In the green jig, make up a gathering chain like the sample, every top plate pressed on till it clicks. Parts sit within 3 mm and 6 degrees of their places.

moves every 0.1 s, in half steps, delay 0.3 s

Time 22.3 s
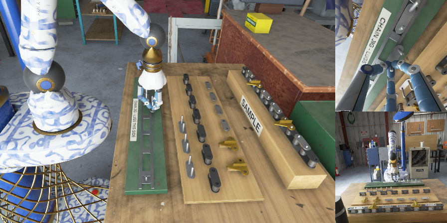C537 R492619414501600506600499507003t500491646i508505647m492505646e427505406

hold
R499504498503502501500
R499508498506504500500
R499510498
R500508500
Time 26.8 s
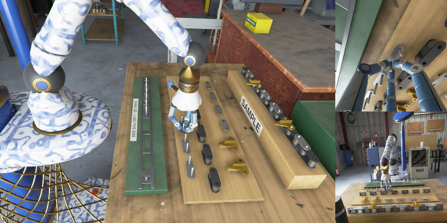C537 R519625394501600500600499507010t500488647i511506647m488507647e454516409

Rt500502498i497498498m503498498
Rt500506497i493496496m506496496
R500492500t500505498i493497496m504498497
R496484500
R473478498m505498497
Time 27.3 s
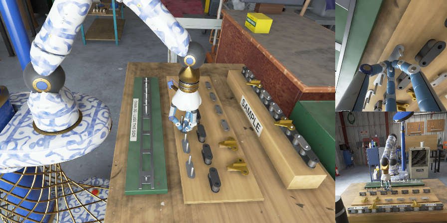C537 R519625394501600500600499507004t500490646i509505647m491505647e454516409

R448476495503500501500i495496497
R429478495505500502500
R420482494507500501500
R415490494507500501500t500505498i493496496m506497497
R415500494505500502500i492496496m506496497
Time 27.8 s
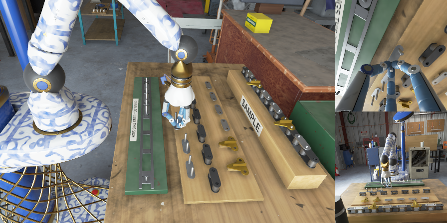C537 R511620393501600501600499506003t500491646i508505647m491505646e447512408

R429506495505500502500t500506497
R445508497
R471504499m507496496
R492500501501500502500i492495495
R500500500t500504498i493496496m506497497
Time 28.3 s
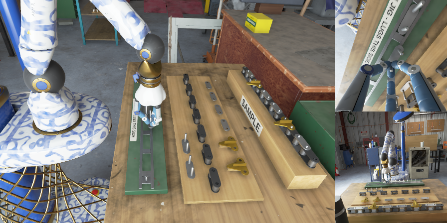C537 R490620393501600507600498506003t500491646i508505647m491505646e429505402

Ri495496497m504497498
R500500500501500502500
R500504500505502502500
R502508499507504501500t500504498
R501508497
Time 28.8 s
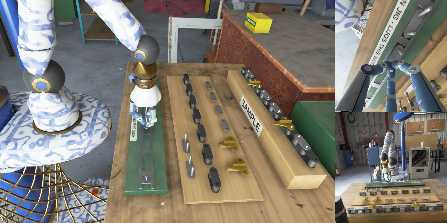C537 R488620393500600507600499506003t500491646i508505647m491505646e427505402

R499508498
R498508501
R499506503
R500504500
R500504500501500502500i493496496m506497497
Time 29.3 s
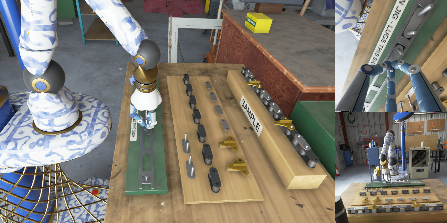C537 R488622392499599510600500505003t500491646i508505647m491505646e430505402

Rt500505498
Ri492496495m507496496
hold
R499502503500502500500
R500502504
R500502504500502500500
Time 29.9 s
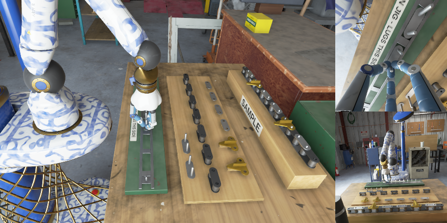C537 R488623392499599511600501504003t500491646i508504646m491505646e430506402

R502502504
Rt500504498i495498498m505498498
Ri495497498
R500500500t500505498i494497497m507497497
R499500498t500505497i493496496m508496496
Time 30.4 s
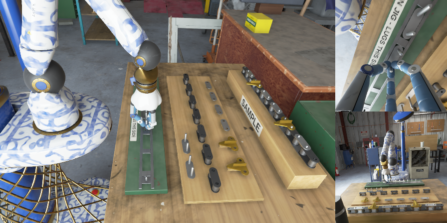C537 R488623393499599511600501503003t500491647i508504646m491505646e430506402

Rt500505498i494497497m507496497
Rt500504498i495497497m505497497
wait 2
Rt500502499i497499499m503498499
Rt500500501i499500500m500500501
Rt500499500i501500500m499500500
Rt500498500i501501500m499501500
Rt500498499i502501499m498501499
Rt500497500i503502500m497502500
Rt500491500i507504500m493504500
Ri507504500m494503500
Rm496502500
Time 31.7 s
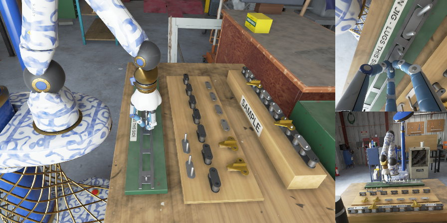C537 R488623393499599511600501503007t500489647i510506647m489506647e430506402

hold
hold
hold
R500482500
R500454500
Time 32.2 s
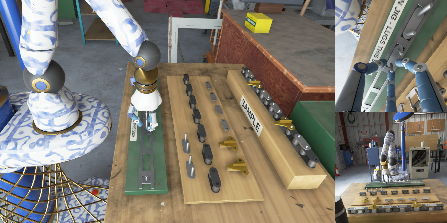C537 R488623393499599511600501503023t500480647i517510646m483510647e430506402

R515450489
R542472472496498500500
R569492457494498500500
R585500448493498499500e580522515
R588506445492496497500
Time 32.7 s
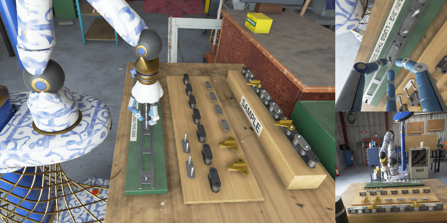C537 R490615391500599510600500503023t500480647i517510646m483510647e426505401

R591510443490496497500
R582512447490498497500
R565514458492498497500
R542510472
R521504487
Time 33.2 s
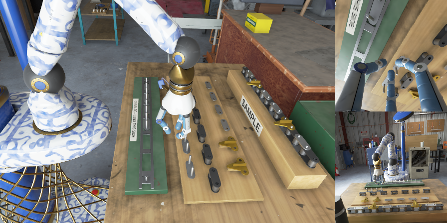C537 R513616376499600503600501506023t500480647i517510646m483510647e447512403

hold
hold
hold
R499526498t500505500i496498500m504498500
R500548500
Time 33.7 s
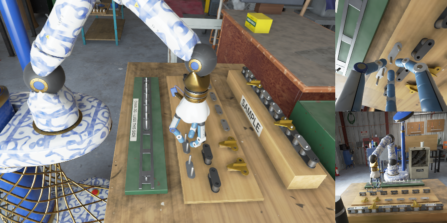C537 R521617371500600500600500507023t500480647i517510646m483510647e456517402

R502540499t500505500i496498500m504498500
R500516500497500499500t500505500i496497500m505497500
Rt500505500i496497500
R500500500500500500500t500505500i496497500m505497500
Rt500505500i496498500m505497500
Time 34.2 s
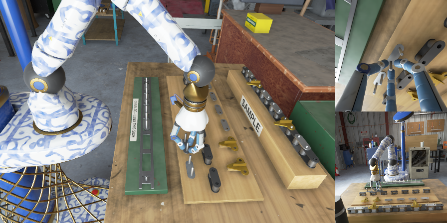C537 R521625371500600500600500507014t500485647i514508646m487508647e459519402

R500500500t500505500i495498500m505497500
Rt500502499i498499499m502499499
Rt500504497i494497496m506496496
R500500500t500506496i492495495m509495494
R500492500
R496484500m508496495
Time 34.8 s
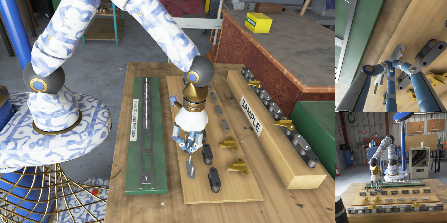C537 R521625371500600499600500507004t500491648i509506648m491505648e459519402

R474480500502500499500
R448476500504500500500m507496496
R428476499505500502500
R418482501505500502500
R416492502507500501500
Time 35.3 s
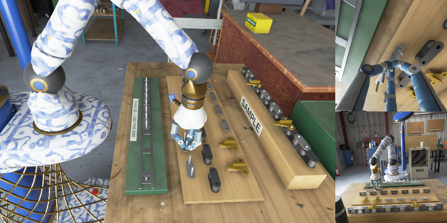C537 R519622371501600500600499507003t500491647i509505647m492504646e456517402

R416498500507500501500
R428504499505500502500
R446508500
R470506501
R491502499501500502500
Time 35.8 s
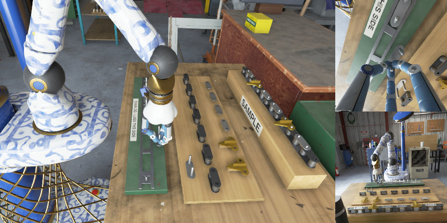C537 R497619372501600506600499507003t500491647i509505647m492504646e439508400

hold
hold
R499502498503498503500
R499506498505498502500
R501508497
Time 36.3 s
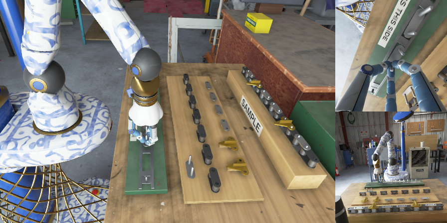C537 R489620372500600507600500507003t500491647i509505647m492504646e434507399

R500508500
R500508500
R500508500
hold
hold
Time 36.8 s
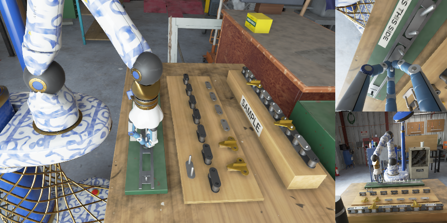C537 R489622372499600509600501508003t500491647i509505647m492504646e437507398

Rt500504498i494496497m505498498
Rt500501499i498499499m502499499
R500500500t500499500i501500500m499500500
Rt500499500i501501500m499501500
Rt500498500i502501500m498501500
Rt500498500i502501500m498501500
Rt500494500i505503500m495503500
Rt500492500i506504500m493504500
Rt500493500
hold
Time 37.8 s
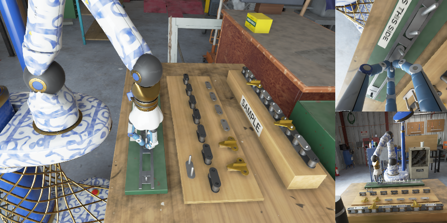C537 R489623372499600509600500508008t500489647i511506647m490506647e437508398

hold
hold
R500494500
R500470500
R505448496
R528460480498500501500
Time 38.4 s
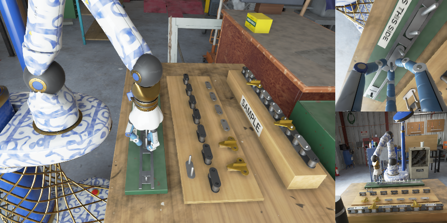C537 R489623372499600509600500508023t500480647i517510647m483510647e437508398

R558482461496500500500
R578498449494500500500
R586502441493500499500e585536497
R592508439492502497500
R591512441492502497500
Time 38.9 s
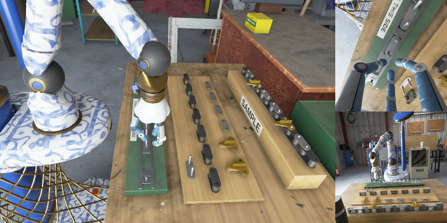C537 R495614367499600508600500508023t500480647i517510647m483510647e438508398

R574514448492500497500
R557512459
R532508478497500497500
hold
hold
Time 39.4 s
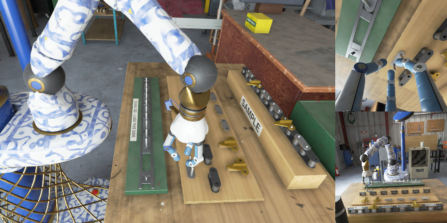C537 R518616351499600501600501507023t500480647i517510647m483510647e460519395

hold
R503524501t500503500i497498500m503499500
R503546501t500505500i495497500m505497500
R502538499t500505500
R499518498t500505500i495497500m505497500
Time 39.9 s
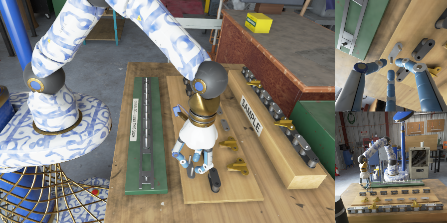C537 R522617348500600500600500507023t500480647i517510647m483510647e463522393

Rt500505500i495497500m505497500
Rt500505500i495497500m505497500
Rt500505500i494497500m505497500
Ri494497499m505497499
Rt500503498i495497497m504498497
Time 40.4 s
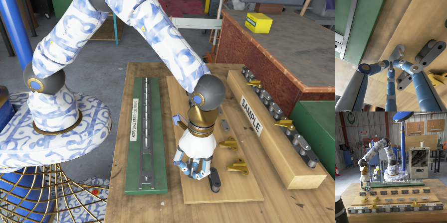C537 R522625348500600500600500507011t500487647i512507647m488507647e466524393

Rt500506496i492495494m508495494
Ri491495494m509495494
R500492500i492495495m508496495
R496484502
R473478502
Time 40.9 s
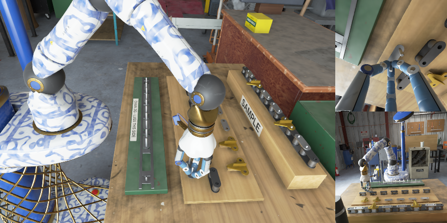C537 R523625348500600500600500507003t500490647i508505647m492504647e466524393

R448478504503500501500
R429478505506500500500
R418482505507500501500
R414490505505500502500
R416498506505500502500
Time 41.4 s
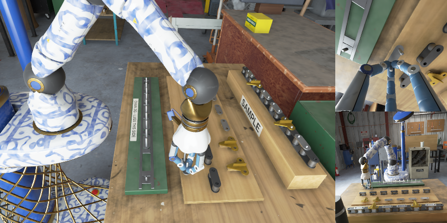C537 R517621349500600501600500507003t500490646i508504647m492504646e461520393

R427506506505500502500
R446508505505500502500
R471506503
R489502500
hold
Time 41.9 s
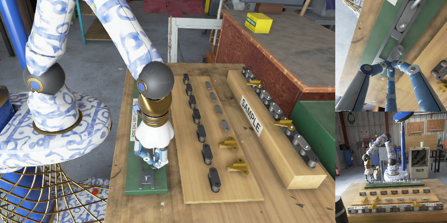C537 R495619351501600506600499507003t500490646i508504647m492504646e445511393

hold
R502502499503502503500
R502506499506502504500
R502508499
R499508498t500506497m507496497
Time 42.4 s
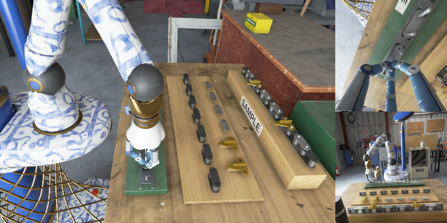C537 R491620351500600507600500507003t500490646i508504647m492504646e443510393

R500508500
R500508500
R500504500
hold
hold
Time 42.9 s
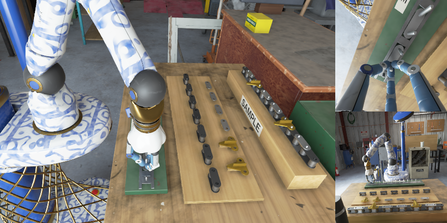C537 R491622351498600510600501506003t500490646i508504647m492504647e446512392

Rt500505498i494496496m505497497
Rt500502499i498499499m502499499
Rt500499500i501500500m499500500
Rt500499500i501501500m499501500
Rt500498500i501501500m498501500
Rt500497500i502501500m498501500
Rt500494500i505503500m495503500
Rt500489500i509505500m491506500
Rt500486500i513508500m487508500
Rt500483500i515509500m485509500
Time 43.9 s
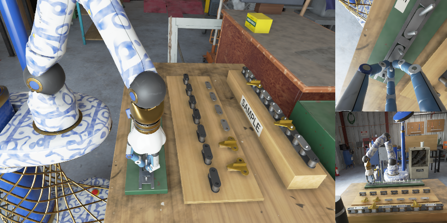C537 R491623351498600510600501506007t500488647i510506647m490505647e446512392

Rt500487500i513508500m487508500
Rm491505500
hold
hold
R500494500
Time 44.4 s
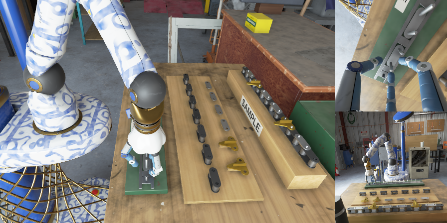C537 R491623351498600510600501506046t500468647i526515647m474515647e446512392

R500470500
R506448498
R531460496497500499500
R563484491496500500500
R588498488496500500500e564532502
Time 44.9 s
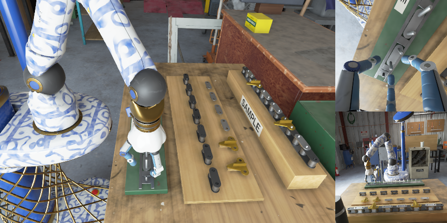C537 R491620351498600510600501506054t500465647i530518647m469518647e445511392

R598504486495500498500
R600508485495500498500
R602512484495500498500
R602516484492500497500
R598518486492500497500
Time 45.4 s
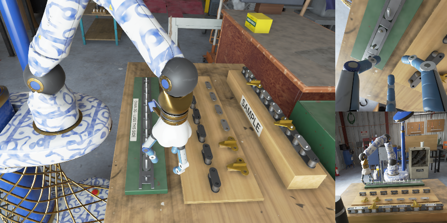C537 R509615348499600506600501506054t500465647i530518647m469518647e455516393

R581518486494500496500
R561516490
R534510495
hold
hold
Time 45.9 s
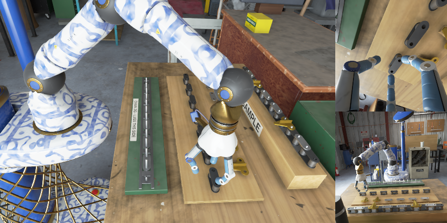C537 R534619344499600501600501506055t500465647i530518647m469518647e472532389

hold
R502522499499498498500t500503500i496498500m503498500
R500542500t500509500i492495500m508496500
R500534500t500513500i489493500m511494500
R500514500t500513500i488493500m511494500
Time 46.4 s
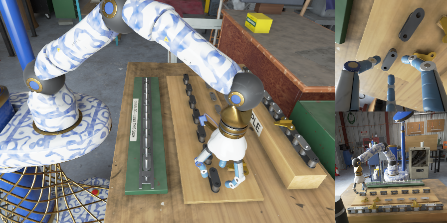C537 R539620343500600500600500506055t500465647i530518647m469518647e475535388

R500504500t500513499i488493499m511493499
Rt500511499i489494499m511493499
Rt500503499i496498498m504498498
Rt500503497i495496495m505497496
Rt500504496i494495494m505496495
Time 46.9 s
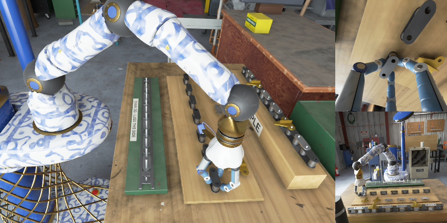C537 R539627343501600500600499507024t500480647i517510647m482511647e476537387

Rt500507497i493494496m506495497
Ri495496498
hold
R500496500
R500486500
